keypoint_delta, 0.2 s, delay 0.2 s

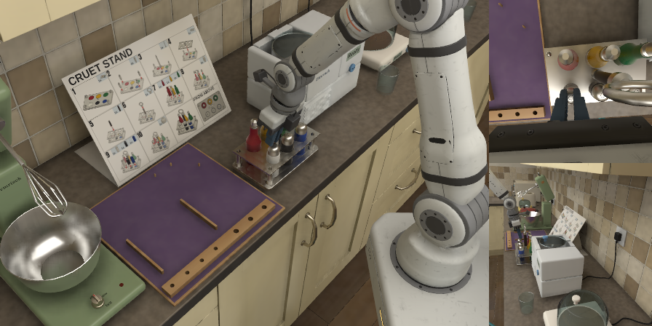R 80 880 973, -16 98 14, 67 0 74, 9. Base. Camera 1011, 1 70 71, 100 -1 0

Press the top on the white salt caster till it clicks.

R501483499472500471526500530 B500500500
